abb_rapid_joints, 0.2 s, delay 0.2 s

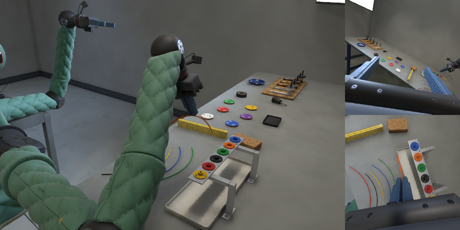R joints 63 103 -23 122 -83 105 21, 453 -631 1074, 36 -21 -91, -3 -98 21, 3. L joints 73 22 -17 113 -105 74 20, 707 59 1255, 47 -88 -7, -87 -48 15, 110. Torso joints 375. Camera -202 -1061 1408, 72 56 -41, 62 -78 2
T_ROB_R: MoveAbsJ [63.1,103.5,-23.0,122.3,-82.6,105.3,21.2], vmax, fine, tool0;
T_ROB_R: g_MoveTo 3.1;
T_ROB_L: MoveAbsJ [73.0,21.7,-16.7,113.4,-104.8,73.7,19.9], vmax, fine, tool0;
T_ROB_L: g_MoveTo 110.0;
Set_torso [375.2];

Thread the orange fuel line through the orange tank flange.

T_ROB_R: MoveAbsJ [58.7,98.7,-15.6,119.0,-84.9,114.4,19.1], vmax, fine, tool0;
T_ROB_R: g_MoveTo 0.0;
